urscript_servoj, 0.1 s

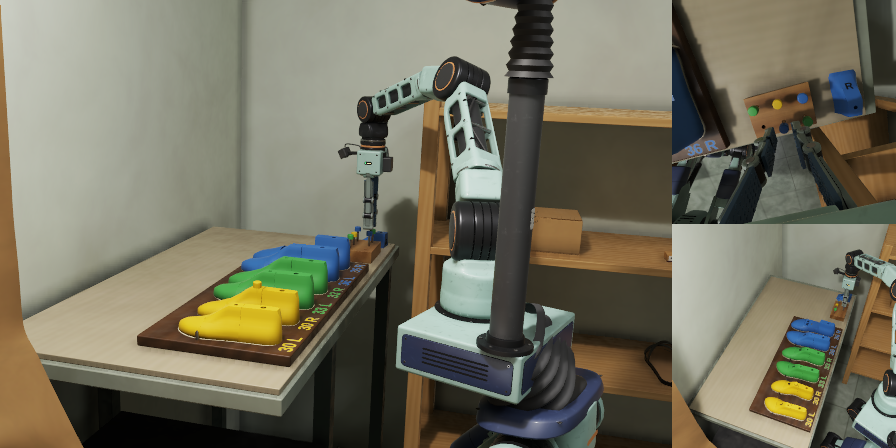R joints 57 42 31 72 -22 72 -45, 492 -368 111, 0 0 -100, 34 -94 0, 26. Torso joints 244. Base. Camera -472 1195 507, 55 -81 -22, -82 -57 3
servoj([0.9887, 0.7264, 0.5460, 1.2533, -0.3768, 1.2606, -0.7899])
rq_move(207)
set_torso([0.244])
set_base([0.000, 0.000, 0.0000])

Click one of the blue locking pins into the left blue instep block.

servoj([0.9869, 0.7394, 0.5387, 1.2725, -0.3817, 1.2296, -0.7852])
rq_move(255)
